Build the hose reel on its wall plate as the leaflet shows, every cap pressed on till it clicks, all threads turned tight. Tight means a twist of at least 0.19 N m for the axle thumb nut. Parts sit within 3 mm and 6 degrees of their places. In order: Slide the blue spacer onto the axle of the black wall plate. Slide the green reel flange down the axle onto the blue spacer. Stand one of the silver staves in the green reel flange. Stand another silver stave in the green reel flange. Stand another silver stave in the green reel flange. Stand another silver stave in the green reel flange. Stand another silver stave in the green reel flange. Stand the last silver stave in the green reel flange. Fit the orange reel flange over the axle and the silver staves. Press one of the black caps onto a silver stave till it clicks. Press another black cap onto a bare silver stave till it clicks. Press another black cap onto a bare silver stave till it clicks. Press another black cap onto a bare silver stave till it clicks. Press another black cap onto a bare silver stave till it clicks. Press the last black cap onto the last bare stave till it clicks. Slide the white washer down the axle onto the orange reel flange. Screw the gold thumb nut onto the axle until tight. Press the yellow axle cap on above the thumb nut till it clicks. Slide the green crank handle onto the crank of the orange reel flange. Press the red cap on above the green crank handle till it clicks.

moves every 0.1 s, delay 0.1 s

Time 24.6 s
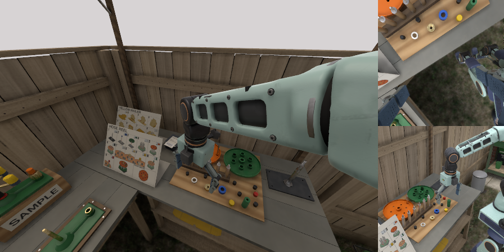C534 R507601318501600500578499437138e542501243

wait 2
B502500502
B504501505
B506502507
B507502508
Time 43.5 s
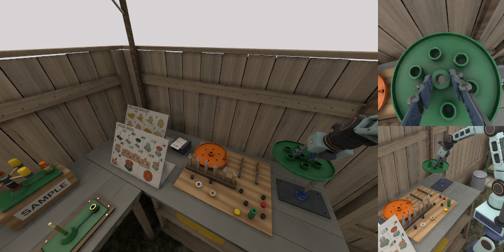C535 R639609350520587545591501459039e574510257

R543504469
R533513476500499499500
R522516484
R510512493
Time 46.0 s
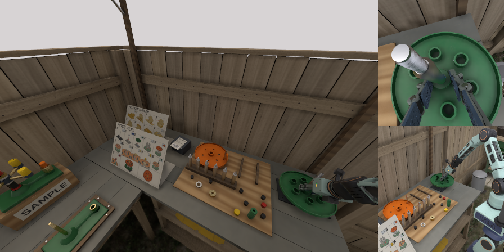C535 R656660337520587546591501460039e607532259

hold
hold
R500499499500500500512
hold
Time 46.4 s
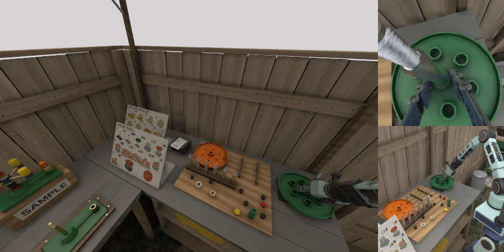C535 R656663337519587546591501460039e609534259

hold
R499501500
hold
hold
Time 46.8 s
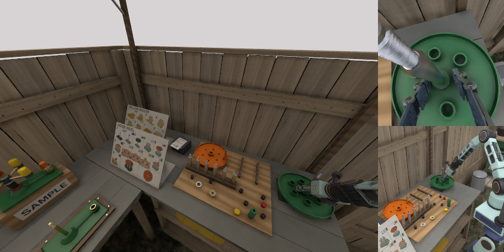C534 R657663337520587546591501460051e609534259

hold
R496487493499500500500
R493472485498499501487
R488460479496497502500
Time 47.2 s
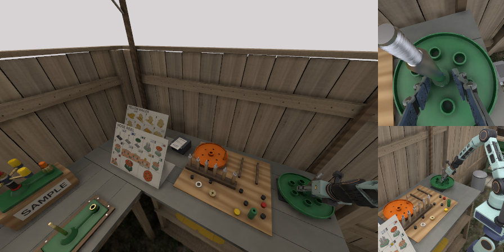C535 R655659335519587545592501460051e608532258

R485456475494495503500
R480456476493494502500
R474458477493495502500
R465464479493495503500
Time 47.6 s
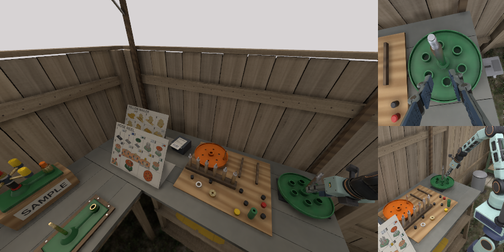C534 R648640325514591539594500466038e595518252

R457474485493494503500
R450487495492494503500
R446497505492495502500
R445502514492495502500
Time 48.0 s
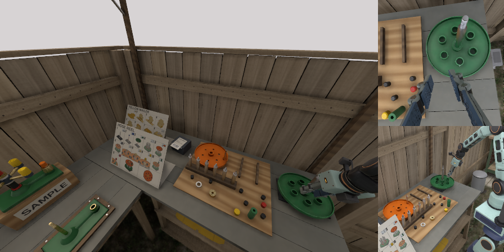C534 R630631321508595531596500474038e578509249

R447502519493494502500
R449501522493494502500
R450501525493495502500
R450501527493495502500
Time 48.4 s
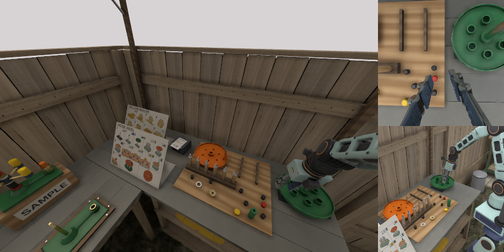C534 R607631329504598521598500481038e570507254

R451501529493495502500
R452501529493495502500
R452502529493494502500
R453503529493494501500
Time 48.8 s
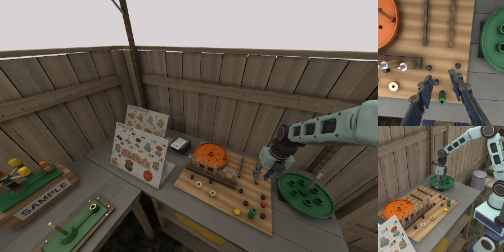C534 R586632341501599510599500489038e565510263

R454504529494495501500
R461507524495496501500
R472508517496496500500
R485506509
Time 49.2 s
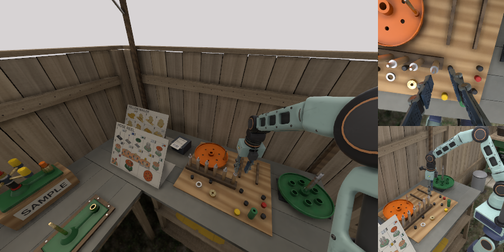C534 R568634352500600501600500496038e562515275

hold
R501500499500500501500
hold
hold
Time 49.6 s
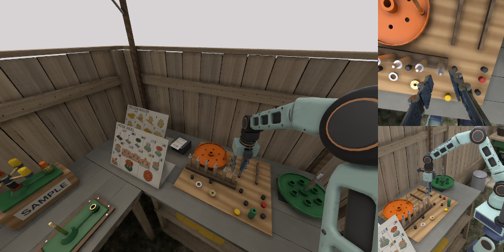C534 R566635353500600499600500497038e561517279

R500503501
R500508501501500500500
R500517501
R500525500
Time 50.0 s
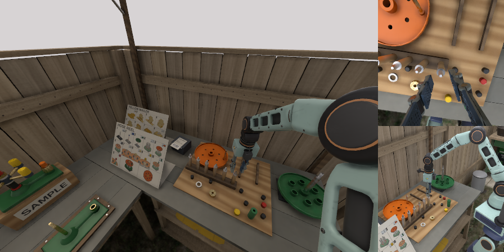C534 R566638353500600500600500497038e561518279

R500528501
R500526501
R500516500
hold
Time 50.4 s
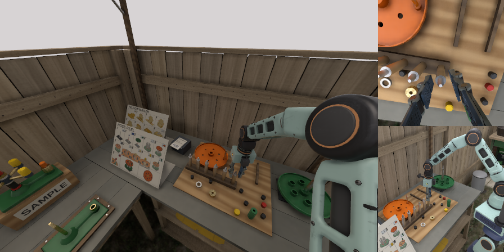C534 R566649353500600500600500497038e562522284

hold
R500499500500500500462
hold
R500500500
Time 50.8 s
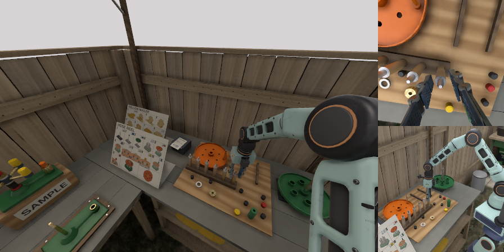C534 R566649354500600500600500497036e562523285

hold
hold
hold
hold
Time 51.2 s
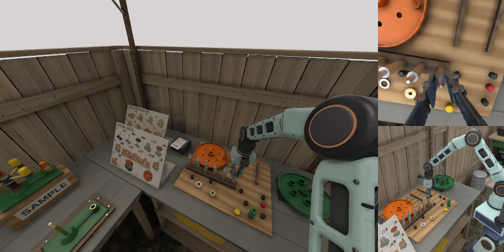C534 R566649354500600500600500497020e562523285

hold
R500488500
R500475500500501500500
R502463500500502500500
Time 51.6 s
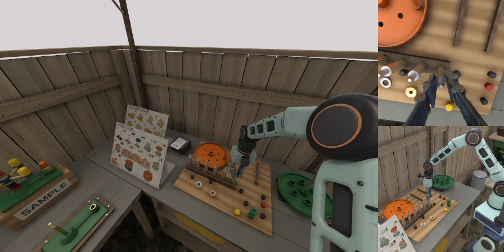C535 R566646353500600500600500497020e562522284

R507459500500503500500
R520458501500504500500
R533461502500505500500
R544472504500505500500
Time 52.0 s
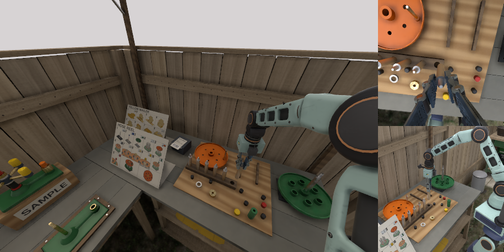C534 R572628354500600501600500492020e562516277

R552484505500505500500
R555495505500505500500
R557502505500505499500
R557506504500505499500
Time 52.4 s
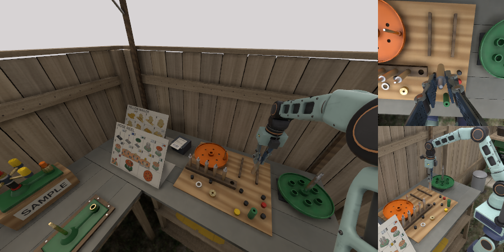C534 R594622356500600500599500484020e569518276

R556508504501505500500
R556508505501505499500
R555508504501505499500
R555508503501505499500
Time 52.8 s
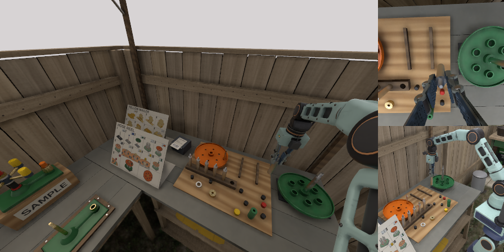C534 R618626358500600501597500477020e579526281

R557508501500505499500
R556508499500505499500
R555507496501505499500
R555505490501505499500
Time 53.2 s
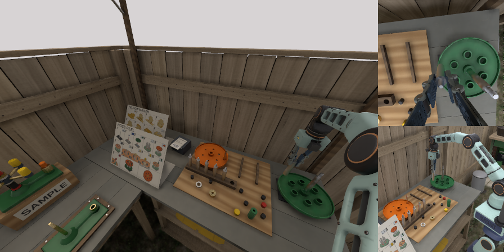C535 R642629358500600500595500470020e591538286

R553505484501505499500
R549504475501505499500
R543503469500505500500
R534506471500504500500
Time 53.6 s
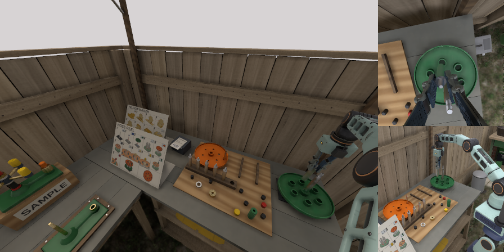C535 R664631349501600501593500463020e602549285

R524510479500503499500
R512507489500502499500
R503501496
hold
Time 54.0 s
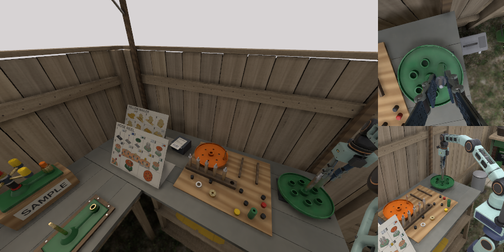C534 R673634342501600502591500459020e608552281

hold
R499504498499500500500
R498508495498500500500
R498511496
